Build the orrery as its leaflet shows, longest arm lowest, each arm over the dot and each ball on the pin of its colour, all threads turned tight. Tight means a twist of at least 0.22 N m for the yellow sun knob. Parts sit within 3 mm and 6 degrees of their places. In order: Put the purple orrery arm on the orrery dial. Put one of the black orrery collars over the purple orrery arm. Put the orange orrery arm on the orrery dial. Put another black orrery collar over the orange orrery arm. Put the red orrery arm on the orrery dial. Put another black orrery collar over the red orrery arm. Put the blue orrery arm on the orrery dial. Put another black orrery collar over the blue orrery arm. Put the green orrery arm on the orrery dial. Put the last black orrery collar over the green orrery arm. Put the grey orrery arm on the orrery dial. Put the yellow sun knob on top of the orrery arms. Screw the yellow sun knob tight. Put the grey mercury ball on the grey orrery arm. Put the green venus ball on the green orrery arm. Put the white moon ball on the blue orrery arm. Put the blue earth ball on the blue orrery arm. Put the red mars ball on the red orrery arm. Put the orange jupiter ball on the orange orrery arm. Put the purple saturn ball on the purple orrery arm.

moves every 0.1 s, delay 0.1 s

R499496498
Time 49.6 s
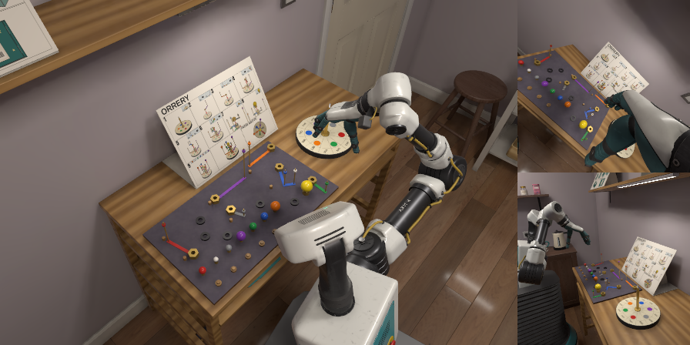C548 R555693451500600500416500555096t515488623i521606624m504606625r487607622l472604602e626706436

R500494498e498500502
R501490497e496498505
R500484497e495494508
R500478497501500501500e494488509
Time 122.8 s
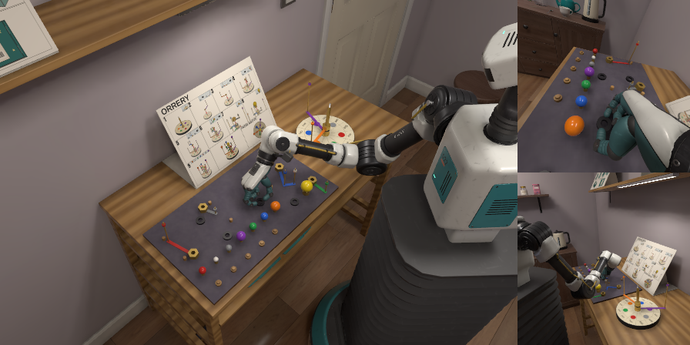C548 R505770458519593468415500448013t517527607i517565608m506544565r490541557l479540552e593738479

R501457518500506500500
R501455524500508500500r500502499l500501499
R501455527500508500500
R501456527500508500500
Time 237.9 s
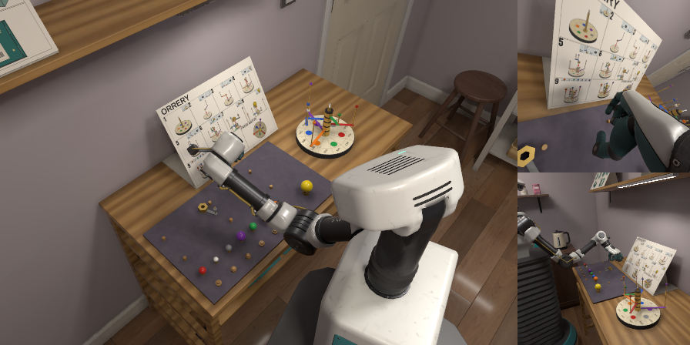C548 R478748476500600500497500600021t516522606i517573608m507543575r490540566l478539559e535732403

R487515476500497500500
R483519470500496500500
R482521468500495500500
R483520470500495500500
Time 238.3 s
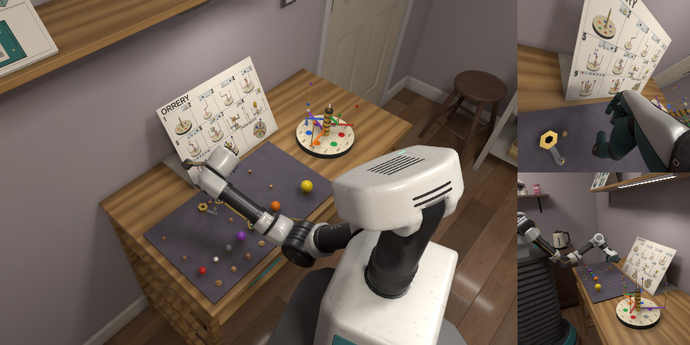C548 R473754467500600500492500600021t516522606i517573608m507543575r490540566l478539559e533735394

R486517475500496500500
R490512481500497501500
R493507487
R496503493
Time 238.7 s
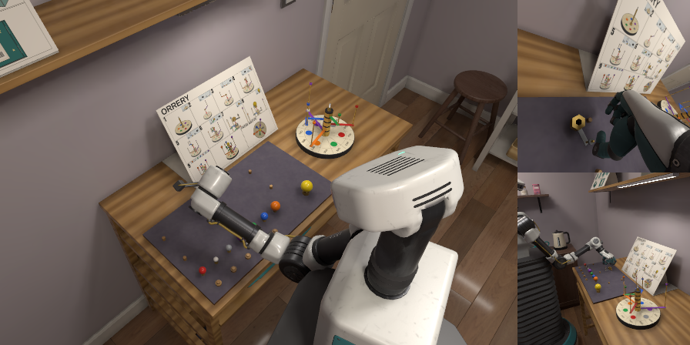C548 R467762456500600500486500599021t516522606i517573608m507543575r490540566l478539559e531737385

hold
hold
hold
R496502499
R491506498
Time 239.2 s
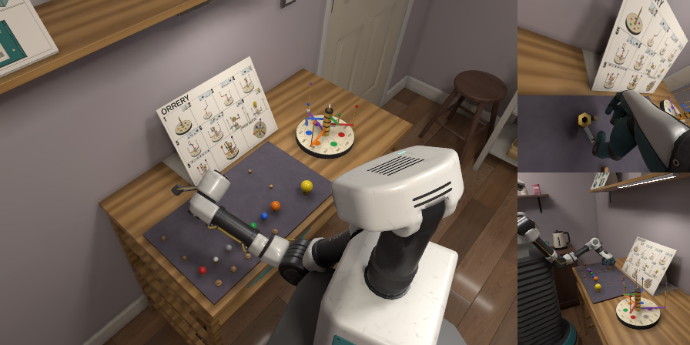C548 R466763455500600500486500599021t516522606i517573608m507543575r490540566l478539559e531737384

R486511497
R484513496501500500500
R487514496
R492512497
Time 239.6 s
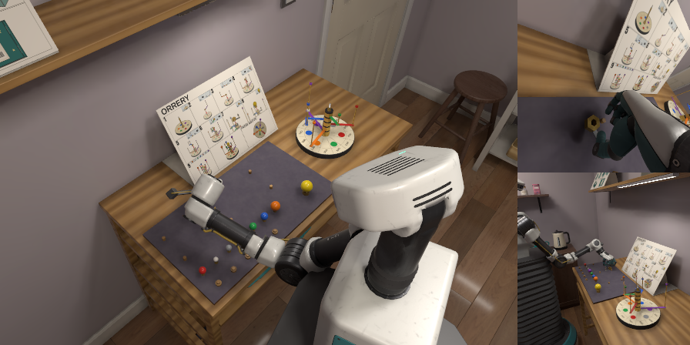C548 R461768454500600500486500599021t516522606i517573608m507543575r490540566l478539559e528735383

R496510499
R499508499
R500504499
R501501499
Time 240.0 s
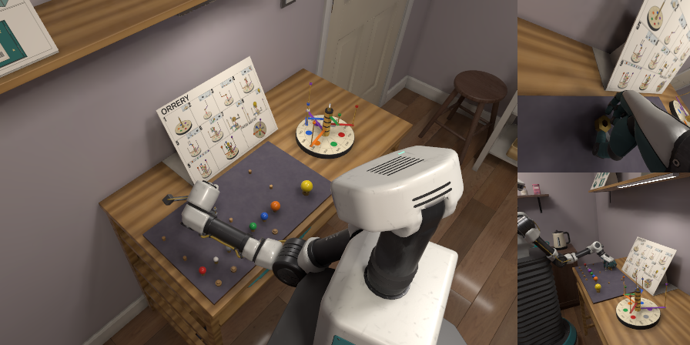C548 R458773454500600500486500599021t516522606i517573608m507543575r490540566l478539559e527735383

hold
Rt501505500i501495500
hold
Rt501504500i501495500
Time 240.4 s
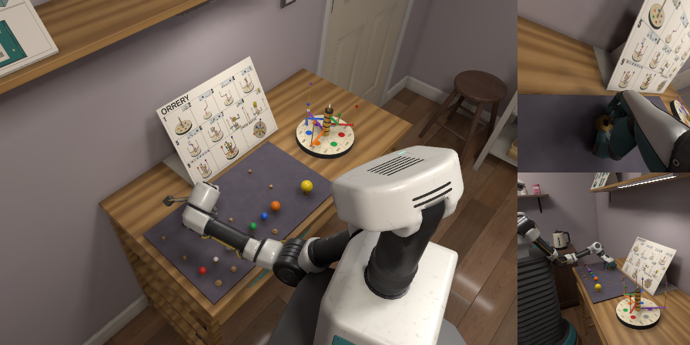C548 R458774454500600500486500599020t516523606i517572608m507543575r490540566l478539559e527735383

Rt500497500i500495500
Ri500495500
Rt500501499i500497498m500500499
Rt501511497i502491495m500500497r500500498l501500498
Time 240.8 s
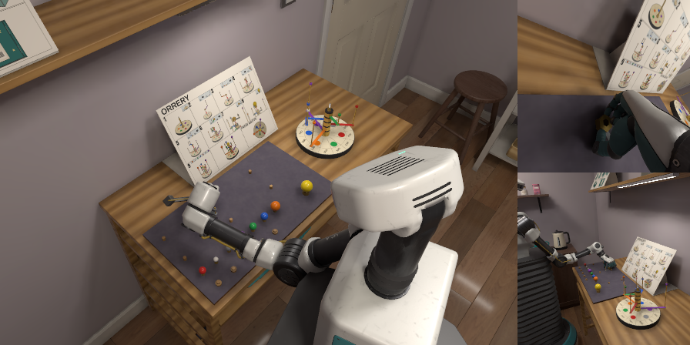C548 R458773454500600500486500599016t517524606i517565608m507543575r490540566l478539559e527735383

Rt502518494i503486492r500500497
Rt502519493i503484491m500500497l501500497
Rt502520491i503481490m500500497r500500497
Rt502520491i504481490m500500497r500500497l500500498
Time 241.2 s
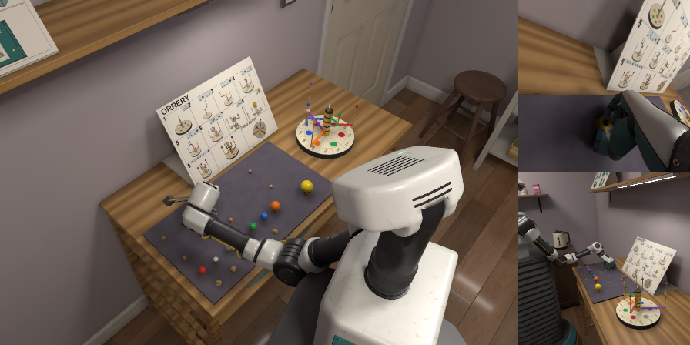C548 R458773454500600500486500599013t517526606i518565607m507543572r490540563l479539557e527735383

Rm500500497r500500497l500500498
Rm500500497r500500497l500501498
hold
R500494499m500500497r500501497l500501498
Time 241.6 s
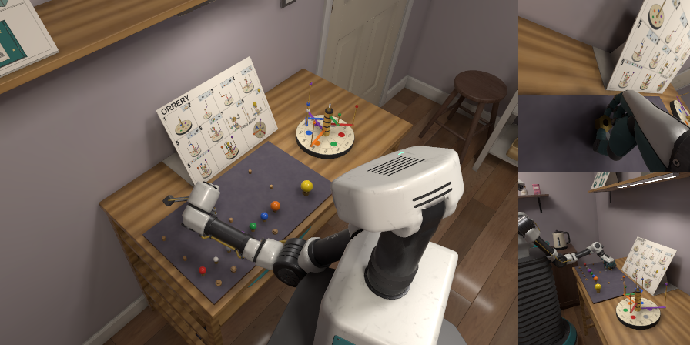C548 R458773454500600500486500599013t517527607i517565608m507543568r490540560l479540554e527735383

R500486499
R502476501500498500500
R505469504500496500500m500501498r499501499l500501498
R510469510500492500500
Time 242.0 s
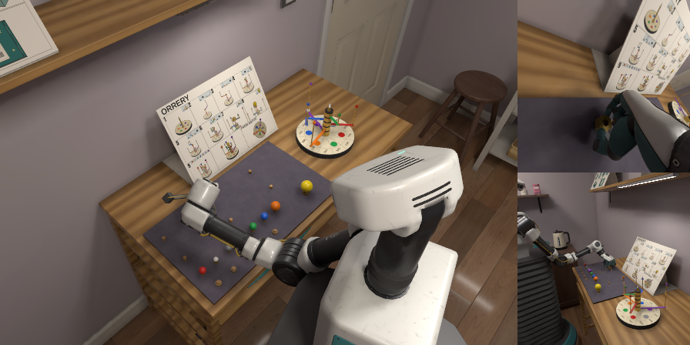C548 R458769454500600500485500599013t518527607i517565608m507543565r491541558l479541553e527735383

R515474515500488500500
R520479520500484500500m500501499r500501499
R523480524500482500500
R524478525500481500500
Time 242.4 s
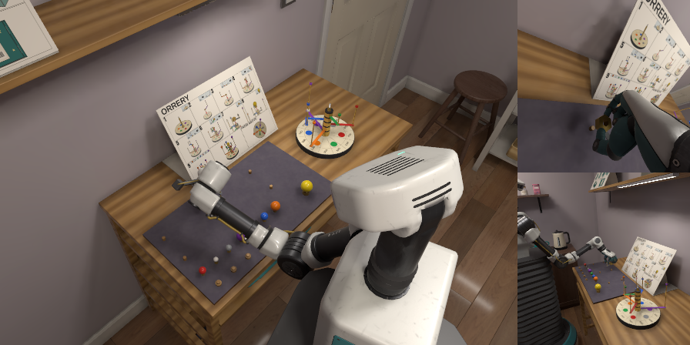C548 R464759460500600500470500595013t518527607i517565608m507545563r490542557l478542551e532736389

R524477525500480500500
R524477525500480500500
R524478525500480500500
R524478525500480500500
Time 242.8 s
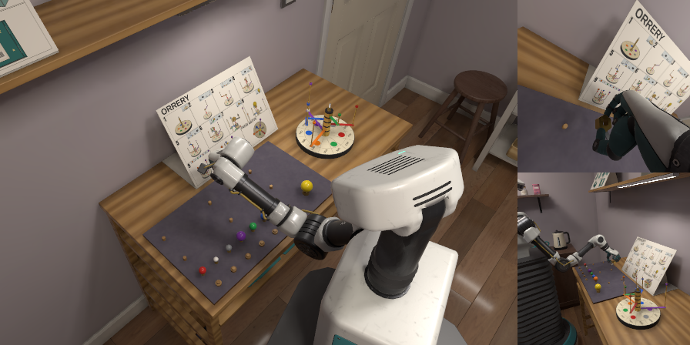C548 R473751471500600500445500583014t518527607i518565608m507545563r490542556l478542551e544735404

R524477525500480500500
R524477525500480500500
R523477525500481501500
R524478525500481501500
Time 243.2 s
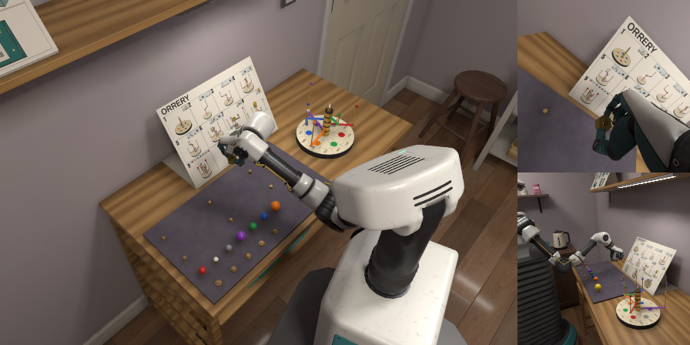C548 R483743482501600500423500564014t518527607i518565608m507545563r490542556l478542551e559727421

R524478525500481500500
R524477525500480500500
R524476525500480501500
R524477525500480501500
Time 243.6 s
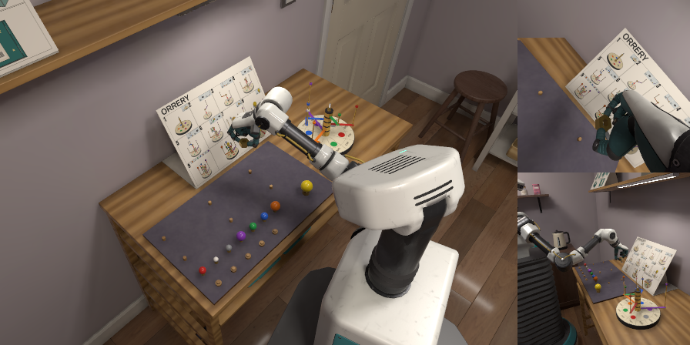C548 R493735493501600501409500541014t518527607i518565608m507545563r490542556l478542551e571714434

R524477525500481501500
R522479523499482500500t500520490i504480489r500501499
R520481521500484500500
R515485516500487500500
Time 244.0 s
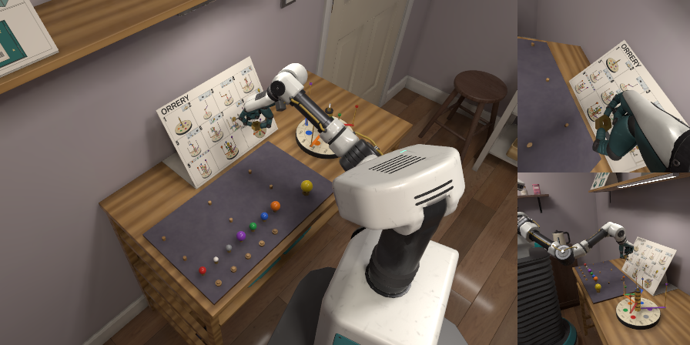C548 R502726504500600500401500515014t518527607i517565608m507545563r490542556l478542551e572702441

R512488511500490500500
R507492505500494500500
hold
hold
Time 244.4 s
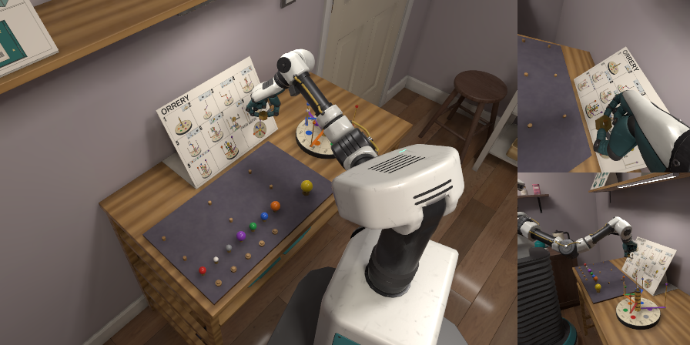C548 R507722509499600500400499500013t517527607i517565608m507545563r490543556l478542551e566696444

hold
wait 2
R501497497
hold
hold
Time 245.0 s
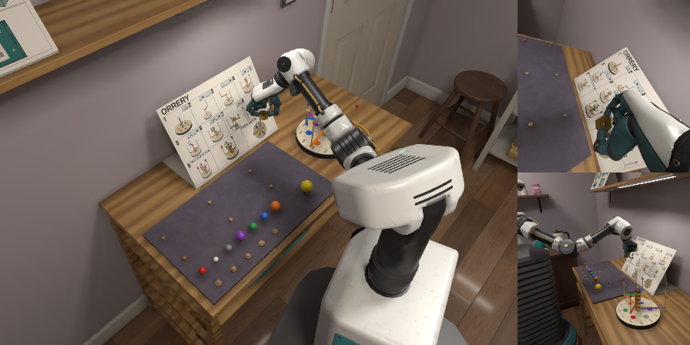C548 R507722509500600500400500500013t517527607i517565608m507545563r490543556l478542551e566696444

hold
hold
R500498498 B498498500
B496493500
B493488500
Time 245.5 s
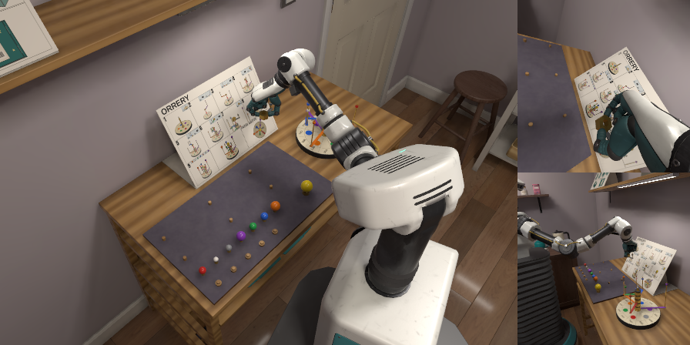C548 R507722509500600500400500500013t517527607i517565608m507545563r490543556l478542551e567696444

R503498500 B490484500
B487480500
B484476500
B482472500
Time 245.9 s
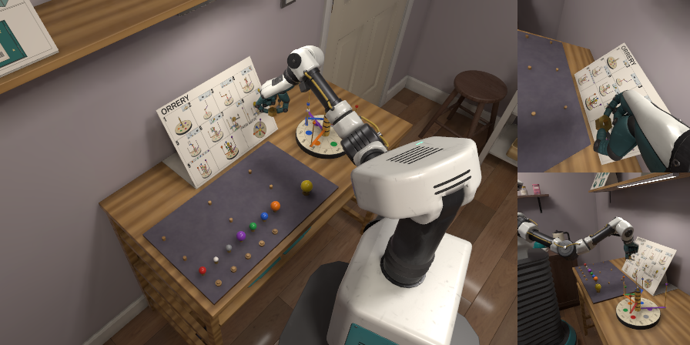C548 R516722514499600500400499500013t517527607i517565608m507545563r490543556l478542551e574696448

B481470500
B479468500
B478466500
B477464500
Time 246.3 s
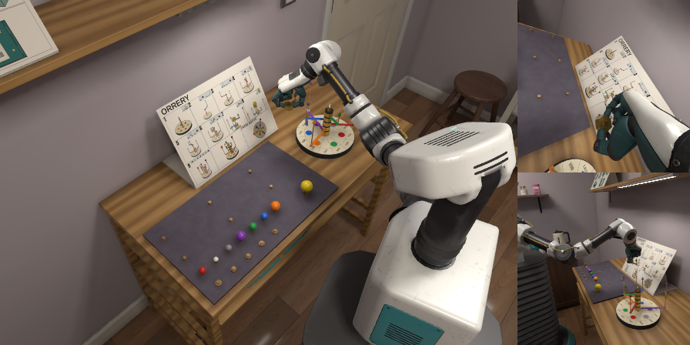C548 R530722522500600500400500500013t517527607i517565608m507545563r490543556l478542551e587696456

B477464500
B477465500
B477466500
B478467500
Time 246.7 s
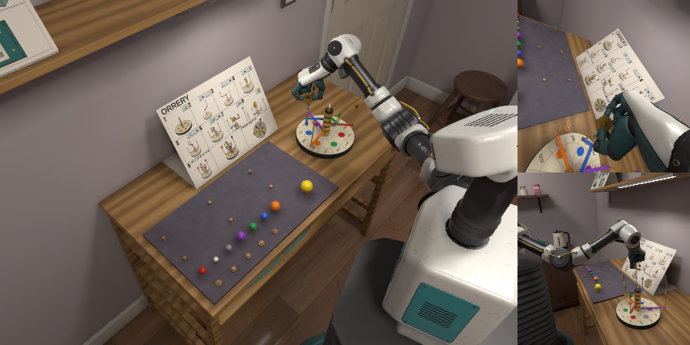C548 R546722531499600500400499500013t517527607i517565608m507545563r490543556l478542551e603696465

B480469500
B482472500
B484474500
B486478500
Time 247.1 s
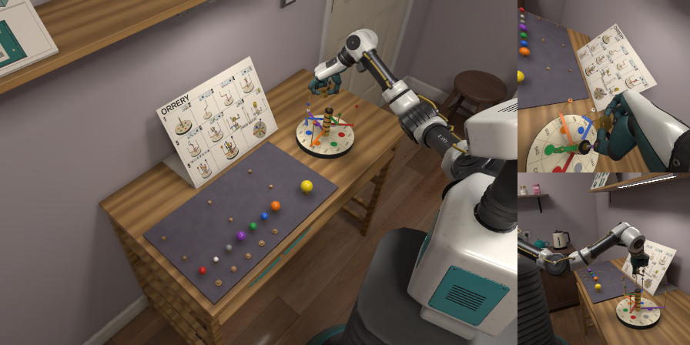C548 R560722538499600500400499500013t517527607i517565608m507545563r490543556l478542551e618696472

B489483500
B492487500
B494491500
hold
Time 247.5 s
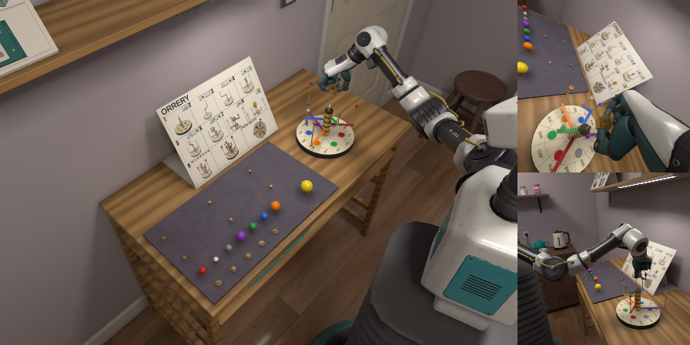C548 R567722542499600500400499500013t517527607i517565608m507545563r490543556l478542551e626696477

hold
hold
hold
hold
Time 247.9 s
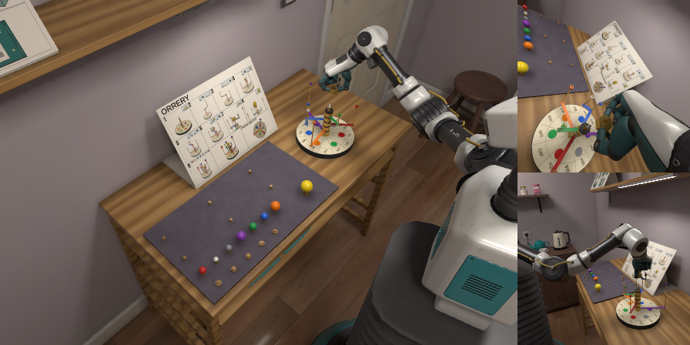C548 R568722542500600500400500500013t517527607i517565608m507545563r490543556l478542551e627696477

hold
hold
hold
hold
R499506497
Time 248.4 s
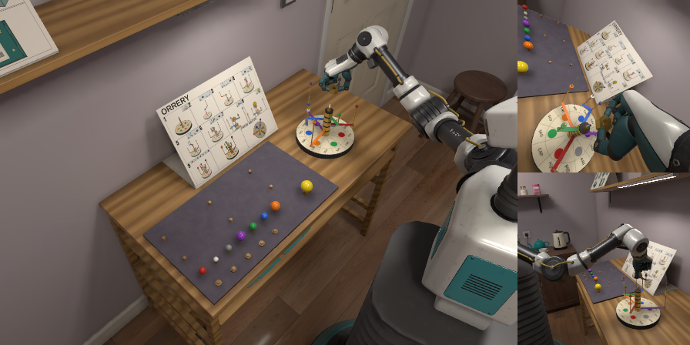C548 R568722543499600500400499500013t517527607i517565608m507545563r490543556l478542551e627696478

R498515496500499500500
R498523495
R498524495500499500500
R498519496
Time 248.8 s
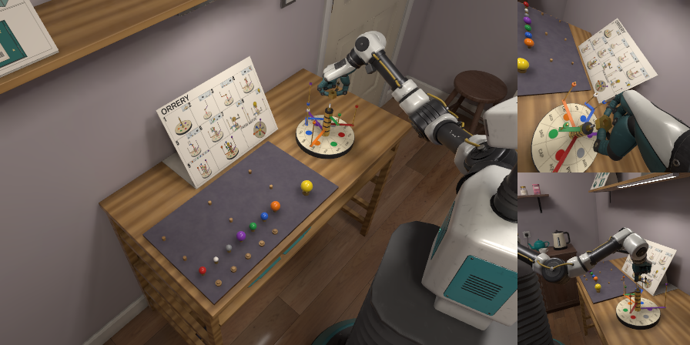C548 R567728542500600500400500499013t517527607i517565608m507545563r490543556l478542551e627698477

R499514497501499500500
R500509498
R501508498
R501508498
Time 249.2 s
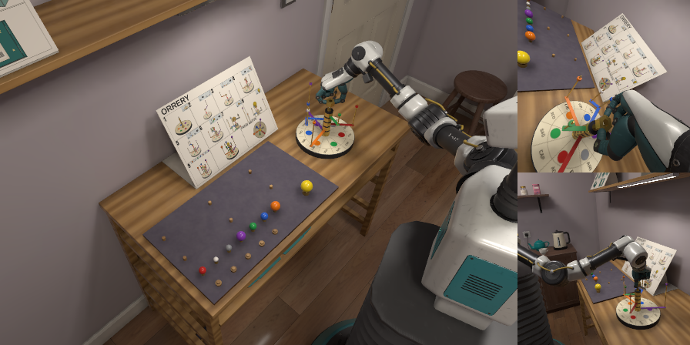C548 R566735541500600500400500498013t517527607i517565608m507545563r490543556l478542551e628701475

R501508498
R500508498
R500507498
hold
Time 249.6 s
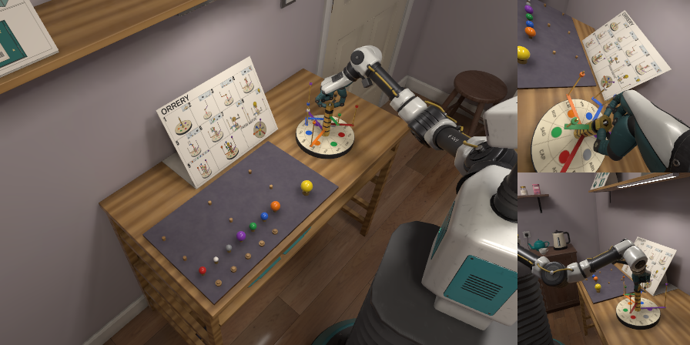C548 R567739542500600500400500498013t517527607i517565608m507545563r490543556l478542551e627702475

hold
R501498498
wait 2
Rt500511495i502489495
Rt499500500i500499500
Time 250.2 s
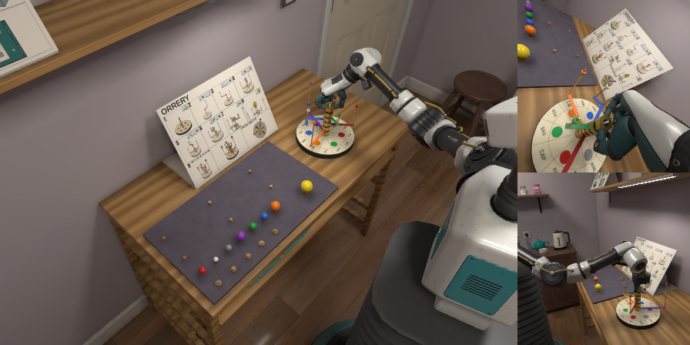C548 R567741541500600500400500498013t517527607i517565608m507545563r490543556l478542551e627703474

Rt500498500i500502500
Rt500495501i500504500
Rt500494500i499507499m500499503r500499502l500499501
R500498498t500496499m500499506r500496503l500498505
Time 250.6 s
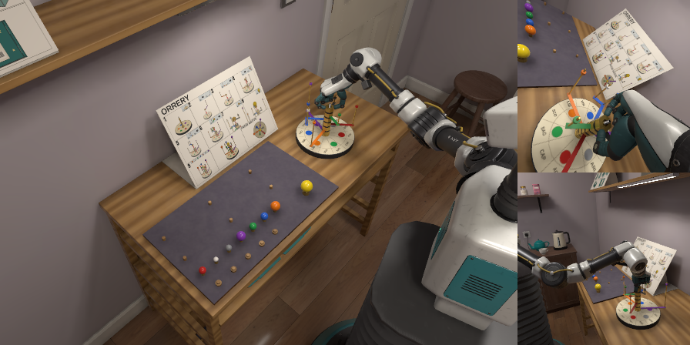C548 R567741541500600500400500498018t516523608i517568609m507545563r490543556l478542551e627703474

Rt500500499i499503499r500498506l500499504
Ri500500499m500500506r500499504l501498504
R501494498i500499500m500500506r500500503l501499504
R501488498r500501504l501499504
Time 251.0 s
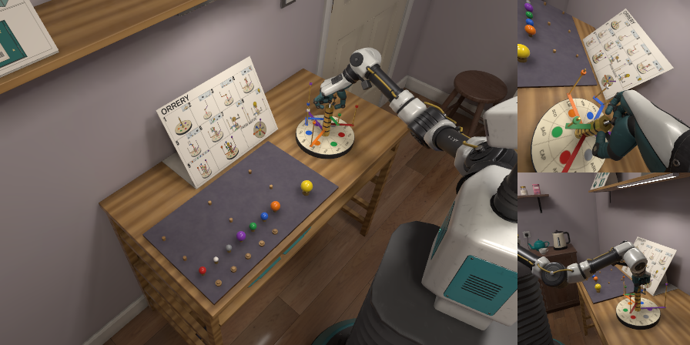C548 R566741541500600500400500498021t516522607i517572607m507544570r490540561l478539556e627703474

R501479498
R500472498r500500502
R500467498r500500502l500500501
R501466498
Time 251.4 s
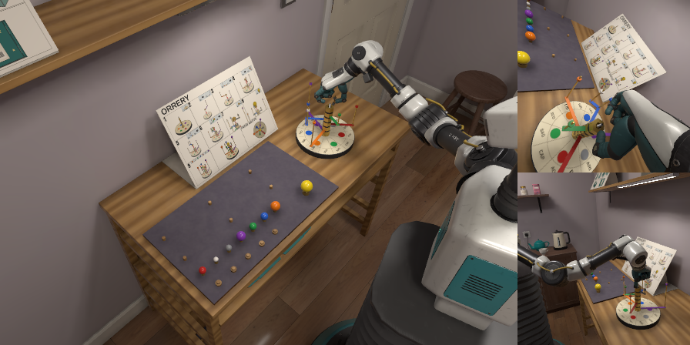C548 R566733541500600500400500498021t516522607i517572608m507544574r490541565l479539559e628701475

R501471498r500500501
R501479498
R501487498
hold
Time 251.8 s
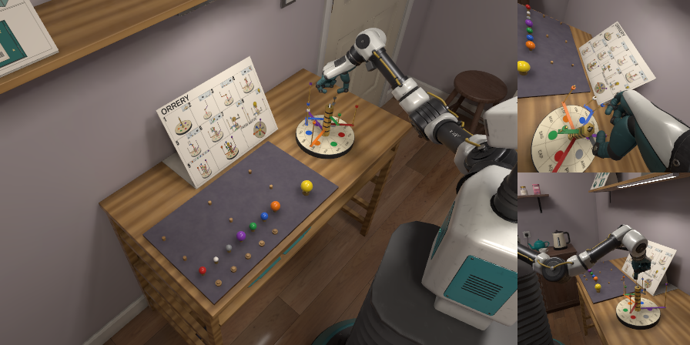C548 R567723541500600500400500498020t516522607i517572608m507544574r490541566l479539560e627697477

hold
R500498498
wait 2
Rt501498504i500503506m499499505
Rt501489513i501514515m498504523
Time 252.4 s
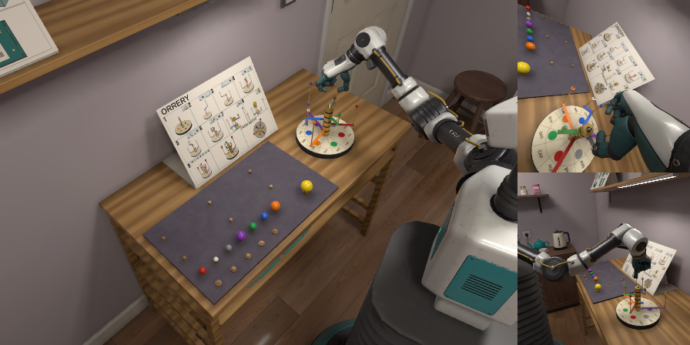C548 R566722541500600500400500498021t516522607i517572608m507544574r490541566l479539560e627697477

Rt502477517i503526516m498528544
Rt498470512i504528509m500552544
Rt499477504m501553528
Rt498488499i504505500m501534507
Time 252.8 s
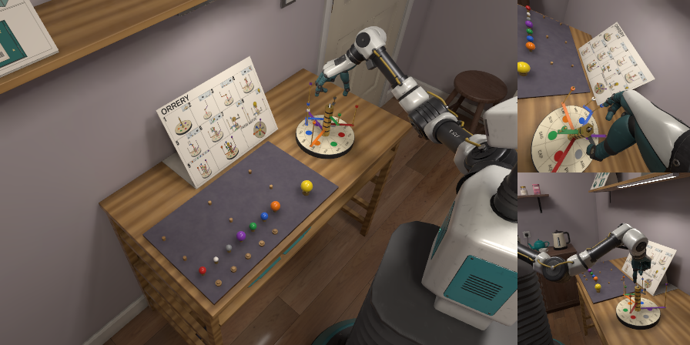C548 R566722541500600500400500498080t517496625i520602625m505579623r490541566l479539560e627697477

Rt499495499i504502500m501518500
hold
Rt499505501i501497501m500495500
R501492498t500511501i500488501m500488500
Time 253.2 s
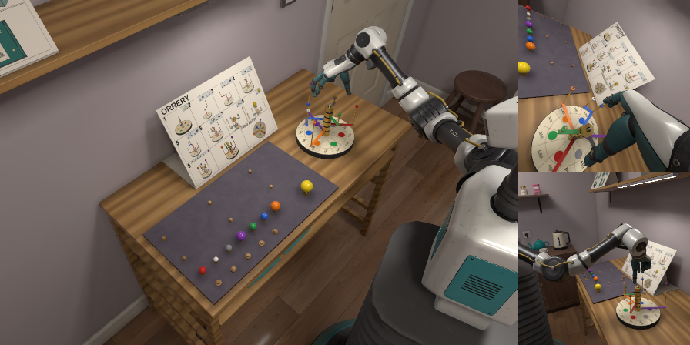C548 R566722541500600500400500498096t515488623i524605625m506605625r490541566l479539560e627697477

R500484496t500515501i500488500m500488500
R498482490500501500500t500512500i500491499m500488500
R495488483500502500500t500512500i500491499m500488500
R492499473500503500500t500511500i500488500m500488500
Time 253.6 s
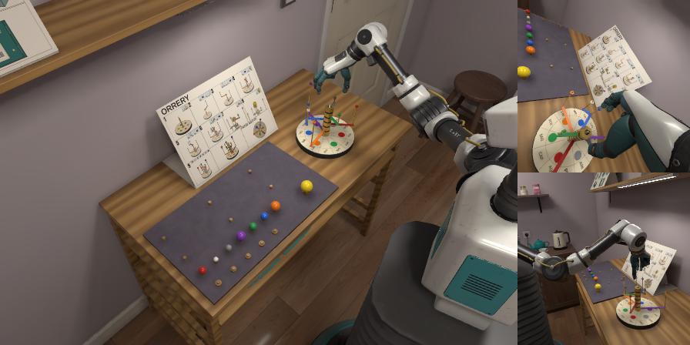C548 R566717539500600500400500499071t515504624i524591625m506589625r490541566l479539560e627696478

R489509465500504500500t500509500i500495500m500497500l500500499
R486517457500504500500t500501500i500498500m500498500l500501500
R485520453499505500500t500506500i500496500m500496500
R484521450499505500500t501519497i499488499m500489498r500500497l501501498
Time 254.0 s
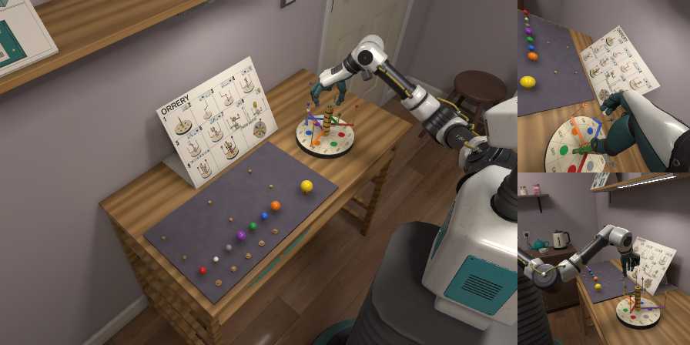C548 R561722525500600501400500504056t515512624i524583625m506582625r490541566l478539559e638701475

R484521449500505500500t500503500i500498500m500498500r500499500l501500500
R483521449500505501500t500495500i500501500m500502500
R483522450499505501500m500505501r500500502
R483522450499505500500
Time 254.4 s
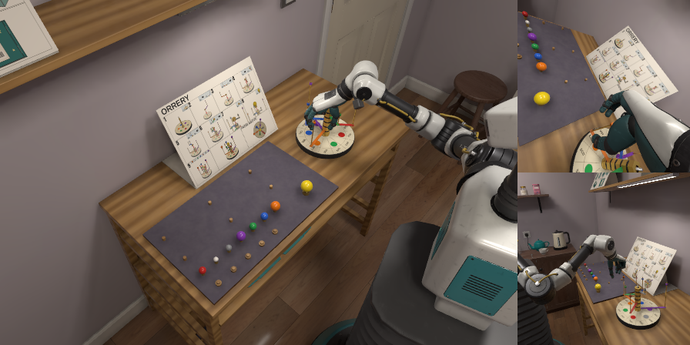C548 R554731505500600501401500512047t515517624i523579625m506578625r490540565l479539559e645709470

R483521451500505499500
R483520452500505500500
R484521453500505500500
R487523461500504500500
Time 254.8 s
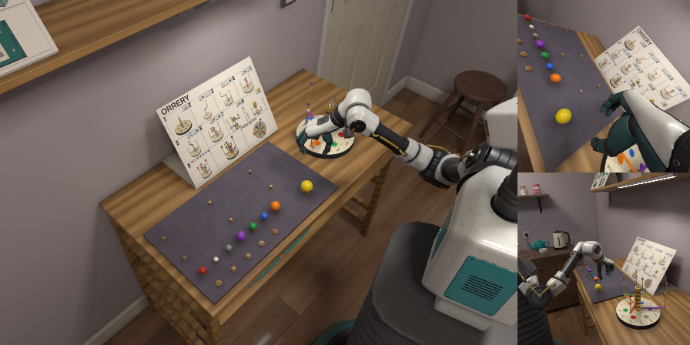C548 R548741485500600500402500519051t515514624i523579625m506579625r490540566l479539559e637727456

R490526471
R495524484500501499500
R498519493
R500511498
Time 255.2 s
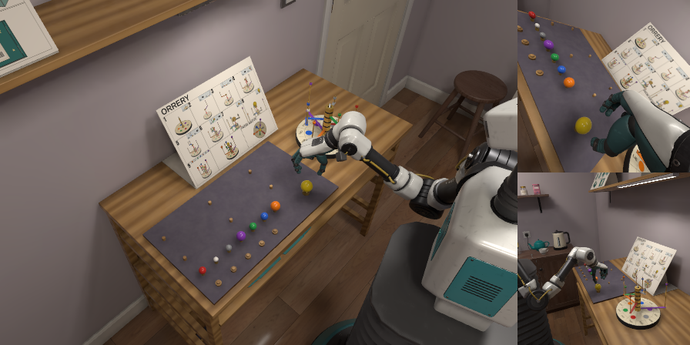C548 R544751475500600500403500522051t515514624i523579625m506579625r490540566l479539559e629740438

hold
hold
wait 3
R499498499
hold
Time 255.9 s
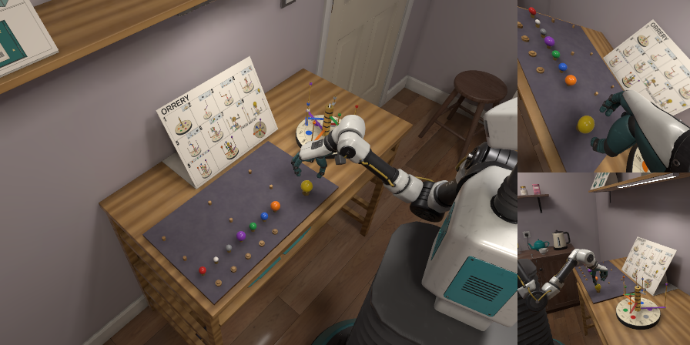C548 R544753475500600500403500522051t515514624i523579625m506579625r490540566l479539559e629741436

hold
hold
R498506495
R497513491
R497518489
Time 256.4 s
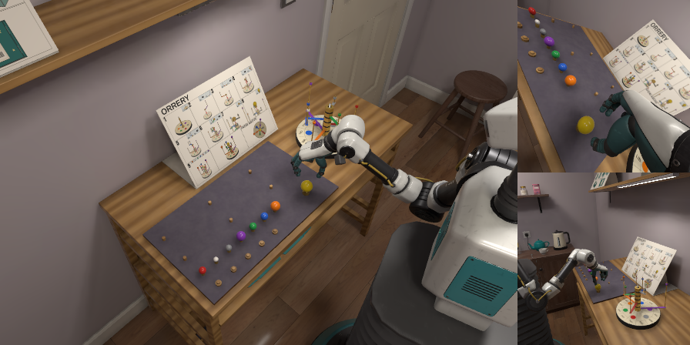C548 R544754475500600500403500522051t515514624i523579625m506579625r490540566l479539559e628741435

R498517490
R499516494
R500513497
R500507498
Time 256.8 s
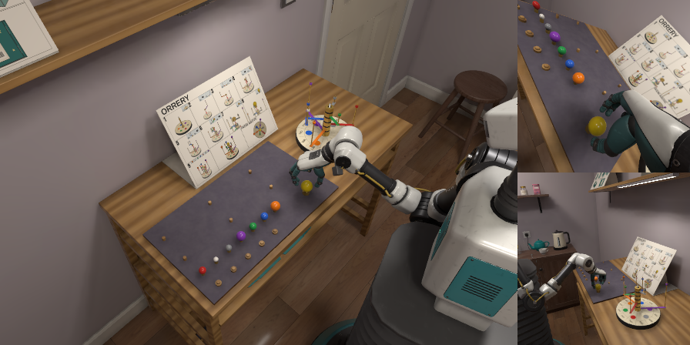C548 R543761472500600500403501522051t515514624i523579625m506579625r490540566l479539559e628744428

hold
hold
Rt500506500i500495500m500495500
hold
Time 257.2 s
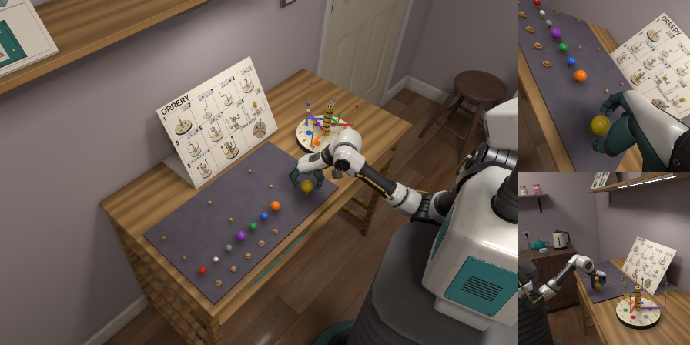C548 R543763471500600500402500522051t515514624i523579625m506579625r490540566l479539559e628744427

Rm500495500
Rt500504500i500495500m500495500
Rt500504500m500495500
Rt500499500i500496500m500495500
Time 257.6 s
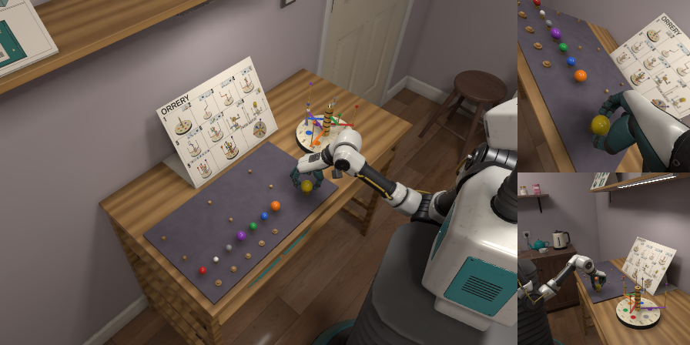C548 R543763471500600500403500522038t515519624i523573625m506573625r490540566l479539559e628744427

Ri500496500m500495500
Rt500501500i500501500m500499500
Rt500509499i500499500m500498499r500500499
R500499499t501516497i500496499m500496498r500500497l500500497
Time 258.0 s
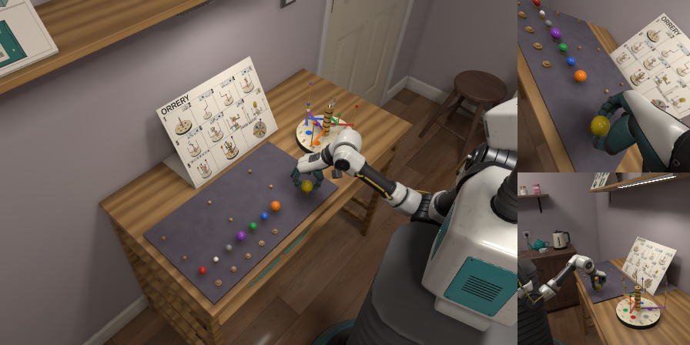C548 R543763471500600500402500522037t515518624i523571625m506570626r490540566l479539559e628744427

Rt501519496i499492498m500493497
Rm500492497r500500497
Rt501517496i499491498m500491497r500500497l500500498
Rl501500498
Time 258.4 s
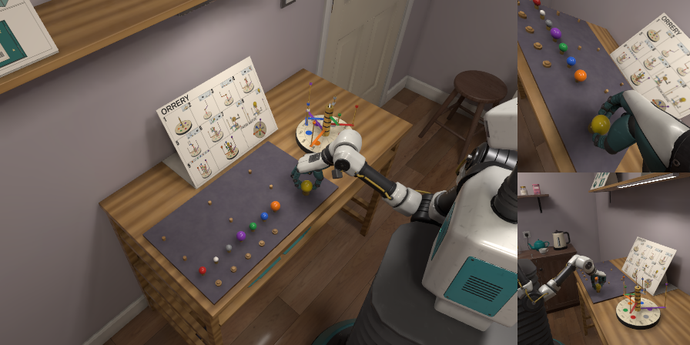C548 R543763471500600500403500522034t516521624i523570625m506570625r491540562l479539556e628744427

Rr500500497l501501498
Rr499500497l500501498
R500493499
R500485499r500501497l500500498
R500472500
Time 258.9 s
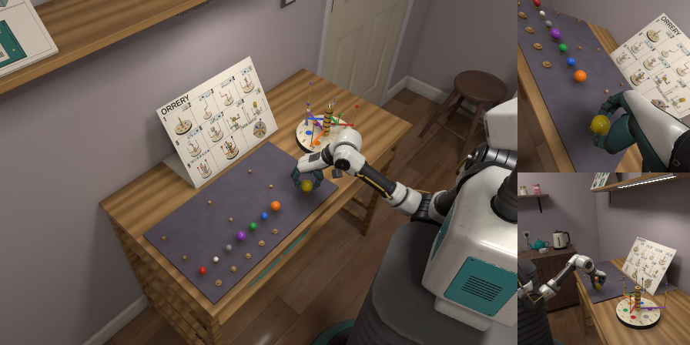C548 R543762471500600500403500522034t516521624i524570625m506570625r490540559l479540554e628744427

R500459500r500501498l500501498
R501449504
R503444510500498500500
R507444519500496500500r500502499
